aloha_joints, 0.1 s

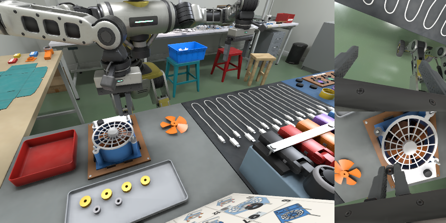R joints 109 49 -108 115 -80 82 -104, 395 -188 939, 0 0 -100, -22 -98 0, 14. L joints 124 100 -107 132 -83 106 -146, 266 381 972, 0 0 -100, 0 -100 0, 110. Torso joints 368. Base. Camera 789 -259 1223, -70 38 -60, 47 88 0
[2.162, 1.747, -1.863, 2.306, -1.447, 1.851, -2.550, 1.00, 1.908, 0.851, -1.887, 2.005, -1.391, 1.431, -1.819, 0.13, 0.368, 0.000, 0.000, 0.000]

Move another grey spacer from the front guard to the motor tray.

[2.162, 1.746, -1.862, 2.306, -1.446, 1.852, -2.549, 1.00, 1.885, 0.767, -1.901, 1.748, -1.368, 1.437, -1.986, 0.00, 0.368, 0.000, 0.000, 0.000]
